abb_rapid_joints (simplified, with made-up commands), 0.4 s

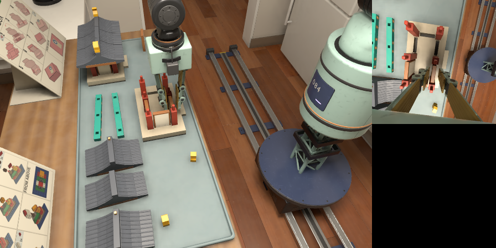R joints 1 40 116 0 23 89, 713 -14 90, 0 0 -100, -100 0 0, 32. Torso joints 151. Camera 820 652 771, -15 -63 -76, -97 23 0
MoveAbsJ [1.2,40.5,116.4,0.0,23.0,88.9], v10, fine, tool0;
g_MoveTo 32.0;
Set_torso [150.5];

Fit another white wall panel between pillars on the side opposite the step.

MoveAbsJ [1.7,36.7,115.6,0.1,27.7,88.4], v150, fine, tool0;
